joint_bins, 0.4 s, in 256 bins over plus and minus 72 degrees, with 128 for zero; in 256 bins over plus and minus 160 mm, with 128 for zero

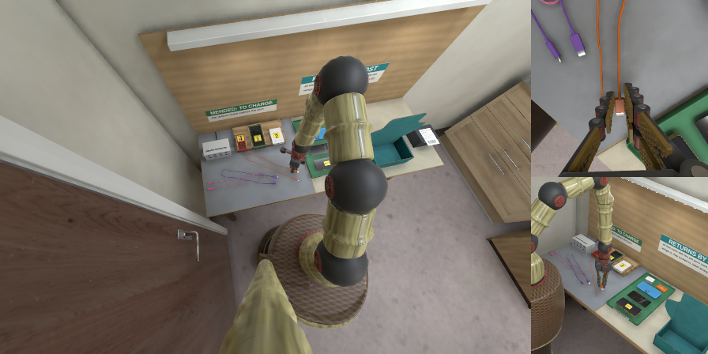R joints -12 41 25 107 -2 7 119, 486 99 55, 0 0 -100, 97 -25 0, 14. Torso joints 410. Base. Camera 36 200 1055, 35 5 -93, 14 -99 0

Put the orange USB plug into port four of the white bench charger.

111 121 124 129 131 138 111 0 128 128 128 128
